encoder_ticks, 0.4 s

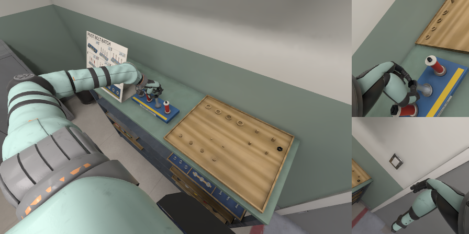R joints 103 99 -51 106 139 -117 74, 405 -351 508, 0 0 -100, 100 0 0, 81, tips 13 -10 103, 18 89 104, 3 90 105. L joints 1 87 -13 97 99 -44 6, 429 499 89, -2 1 -100, -98 21 2, 6, tips 15 -26 90, 15 -51 91, 6 -37 56. Torso joints 281. Base. Head 40 47. Camera 96 52 584, 46 44 -77, 64 -76 -6
3224,3175,1465,3249,3634,722,2895,81,13,-10,103,18,89,104,3,90,105,2060,3038,1896,3150,3176,1553,2112,6,15,-26,90,15,-51,91,6,-37,56,281,0,0,2048,2505,2582

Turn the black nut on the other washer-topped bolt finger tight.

3227,3174,1465,3246,3636,717,2896,81,13,-10,103,18,89,104,3,90,105,2249,2887,1909,2884,3597,1046,1486,0,16,-32,88,16,-45,89,6,-37,54,279,0,0,2048,2505,2582
